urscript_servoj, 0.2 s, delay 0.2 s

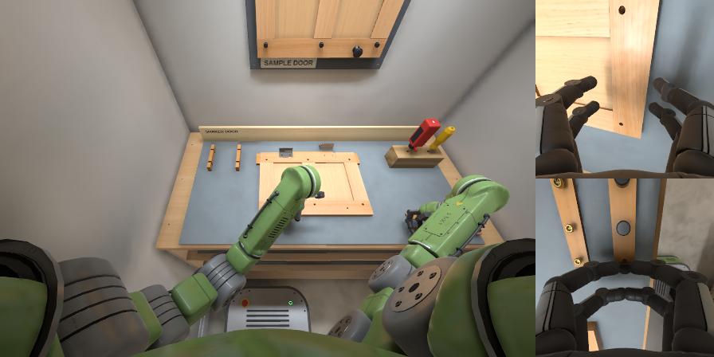R joints 51 -23 83 44 132 131 -98, 336 -510 36, 0 0 -100, -100 0 0, 9, tips 18 -12 130, 18 13 130, -18 6 129, -18 -6 129. L joints -45 -1 34 91 109 148 159, 424 -81 66, 26 -1 -97, -97 0 -26, 69, tips 19 42 147, 18 -43 146, -18 -43 147, -18 42 146. Torso joints 721. Base. Head 0 56. Camera 103 -3 705, 56 0 -83, 0 -100 0
servoj([0.8825, -0.4095, 1.4550, 0.7719, 2.3075, 2.2862, -1.7164]) # right
rq_move(238) # right
set_thumb([0.018, -0.012, 0.130]) # right
set_index([0.018, 0.013, 0.130]) # right
set_middle([-0.018, 0.006, 0.129]) # right
set_ring([-0.018, -0.006, 0.129]) # right
servoj([-0.7833, -0.0254, 0.6013, 1.5924, 1.8990, 2.5789, 2.7791]) # left
rq_move(115) # left
set_thumb([0.019, 0.042, 0.147]) # left
set_index([0.018, -0.043, 0.146]) # left
set_middle([-0.018, -0.043, 0.147]) # left
set_ring([-0.018, 0.042, 0.146]) # left
set_torso([0.721])
set_base([0.000, 0.000, 0.0000])
set_head([-0.0016, 0.9775])

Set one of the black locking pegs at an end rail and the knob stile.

servoj([0.7847, -0.4654, 1.4989, 0.8496, 2.2242, 2.4056, -1.7015]) # right
rq_move(255) # right
set_thumb([0.018, -0.008, 0.128]) # right
set_index([0.018, 0.005, 0.126]) # right
set_middle([-0.018, 0.001, 0.127]) # right
set_ring([-0.018, -0.001, 0.127]) # right
servoj([-0.7824, -0.0374, 0.6269, 1.5769, 1.9038, 2.5740, 2.7830]) # left
set_thumb([0.019, 0.042, 0.146]) # left
set_index([0.018, -0.042, 0.146]) # left
set_middle([-0.018, -0.043, 0.146]) # left
set_torso([0.720])
set_base([0.000, 0.000, -0.0001])
